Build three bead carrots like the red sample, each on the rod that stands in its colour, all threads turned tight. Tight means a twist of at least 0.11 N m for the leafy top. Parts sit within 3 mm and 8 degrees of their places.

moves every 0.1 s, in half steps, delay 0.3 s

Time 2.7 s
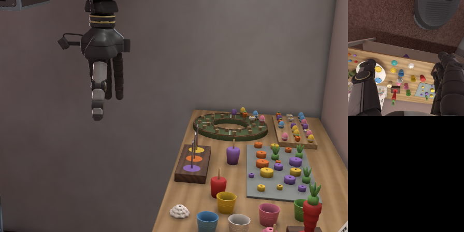C517 R459573525500600500499500600152t500408676i530590678m500590678r470590678e421398552

hold
B504500500
B515500500
B531500500
B545500500
B556500500
B561500500
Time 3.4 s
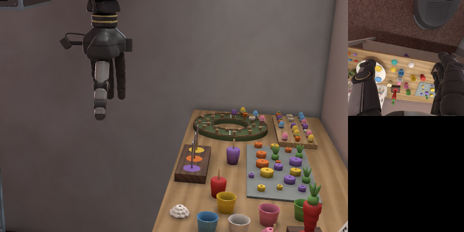C517 R462573525500600500499500600152t500408676i530590678m500590678r470590678e423398552

B562500500
B557500500
B549500500
B536500500
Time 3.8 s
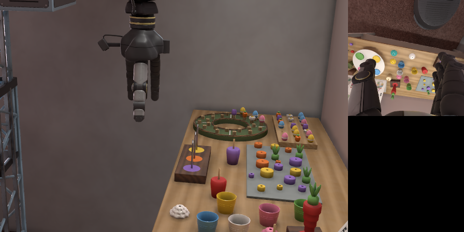C517 R486573525500600500499500600152t500408676i530590678m500590678r470590678e444398552

B521500500
hold
hold
hold
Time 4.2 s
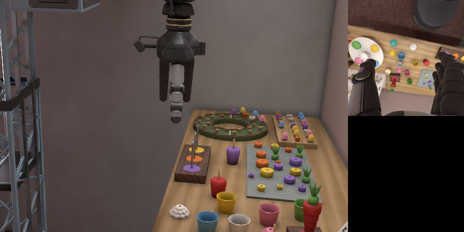C517 R504573526499600500499500600152t500408676i530590678m500590678r470590678e465398552

hold
hold
Ri500502499r500502499
Ri500511495r500511495
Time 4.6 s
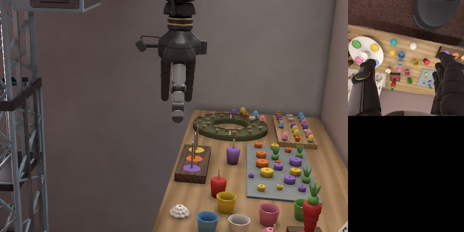C517 R504573526500600500499500600152t500408676i530590678m500590678r470590678e466398552

Ri500517491r500517491
R500500500i500523487r500523487
Ri500521487r500521487
Ri500518487r500518487
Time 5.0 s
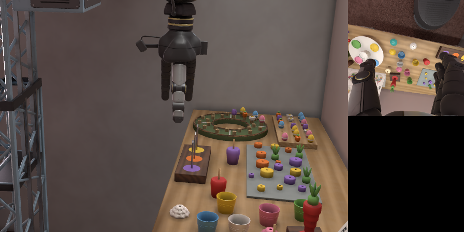C517 R504573526500600500499500600152t500408676i530593677m500590678r470593677e466398552

Ri500511491r500511491
hold
hold
R503500503t500504500m500497500
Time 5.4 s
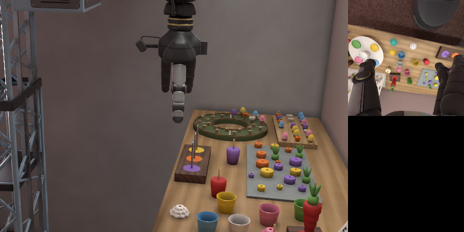C517 R504573526500600500499500600152t500407676i530621660m500590678r470621660e466398552

R507500507500498500500t500507500m500493500
R516500518500496500500t500509500m500491500
R527498532500492500500t500510500m500490500
R544498554500488500500t500510499m500490499
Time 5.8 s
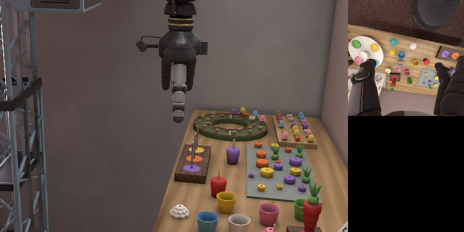C517 R505573526500600500499500600152t500410676i530625657m500588678r470625657e466398552

R562498574500484500500t500508499m500489499
R575498588500482500500t500507499m500490499
R582496596500480500500t500506500m500490500
R582496599500480500500t500507500m500490500
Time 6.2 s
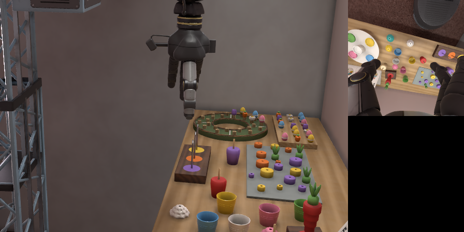C517 R511573534500600500492500600130t500422676i530625657m500575678r470625657e470398556

R582498599500480500500t500508500m500489500
R582498599500480500500t500508500m500488500
R585498599501478499500t500509500m500488500
R585498599501478499500t500509500m500488498e547512557
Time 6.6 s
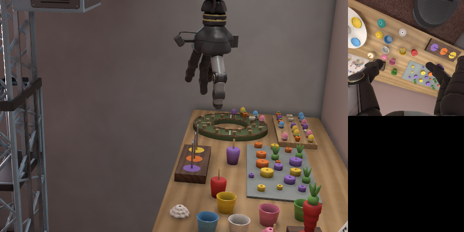C517 R528572553500600500479500598110t500429676i530625657m500562678r470625657e481398567

R583498597500480500500t500509500m500488493e545516559
R583498600500480500500t500509500m500489488e543518559
R583498600500478500500t500509500m500491488e540520553
R583496597501478499500t500509500m500496493e540522550
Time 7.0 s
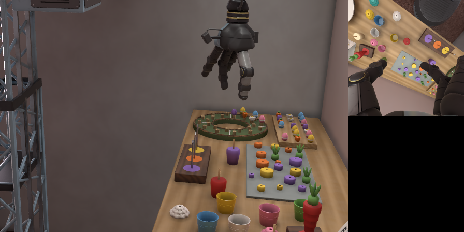C517 R545572573500600500464500593086t500438676i530625657m500547677r470625657e491400578

R583496597501480499500t500509496m500497494e539524548
R583498597500480500500t500510491
R583498600500478500500t500511486
R583498600501478499500t500510487m500499499
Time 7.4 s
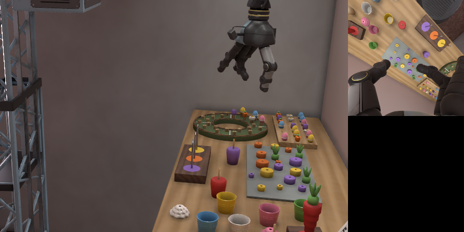C517 R563572593500600500451500587065t500448676i530625657m500536664r470625657e500404590

R582498596500480497500t500509497i500497502m500493497r500497502
R577498590500482497500t500497503i500501500m500500499r500501500
R570498582499484499500t500499498i500501499m500502500r500501499
R554498565500486500500t500499495
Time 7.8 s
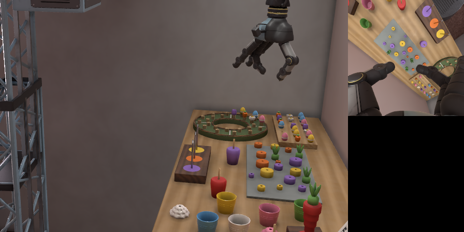C517 R580571613499600500438499579049t500462662i530625657m500534661r470625657e508411599

R539498546501490499500t500501495m500502501
R522498524501494499500
R509498510t500500499
hold
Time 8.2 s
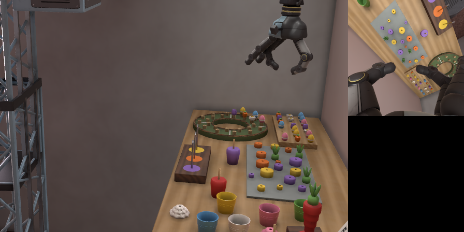C517 R592571627499600499431500572048t500462661i530625657m500534660r470625657e514419608

hold
hold
hold
hold
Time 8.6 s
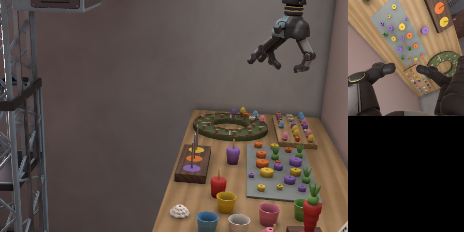C517 R595571631500600500429500570049t500463658i530625656m500535660r470625656e516420609

hold
R500502500
R500508500e500508503
R500516500e500516503
R500526500e499526501
R500534500e499534501
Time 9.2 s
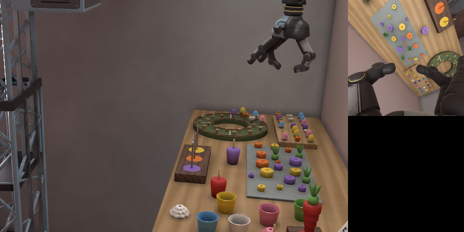C517 R595571630500600500429500570049t500463658i530625656m500535660r470625656e515420609

R500544500e500544500
R500550500e503548500
R500552500e503548500
R500550500e503546500
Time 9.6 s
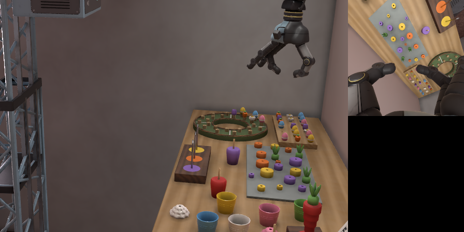C517 R595575630500600500429500570049t500463658i530625656m500535660r470625656e516425610

R500542500e500542500
R500540500e499540501
R500542500e499542501
R499546501e500544500
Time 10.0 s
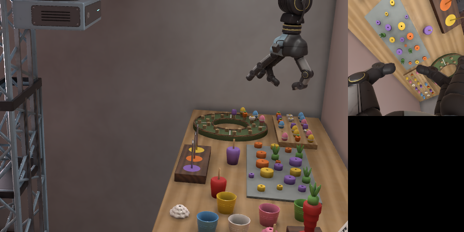C517 R595586630500600500429500570049t500463658i530625656m500535660r470625656e516435610

R500542500e499542499
R500542500e499542499
R500542500e499542499
R500542500e500542500
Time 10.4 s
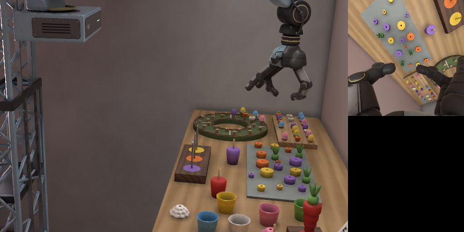C517 R595595630500600500429500570049t500463658i530625656m500535660r470625656e516444610

R500540500e500540500
R500540500e500540500
R499540499e500540500
R499540499e500540500
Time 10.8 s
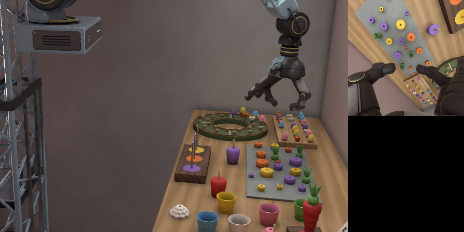C517 R595604630500600500429500570049t500463658i530625656m500535660r470625656e516453610

R500540500e500540500
R500540500e500540500
R500538500e499540501
R500544500e500542500
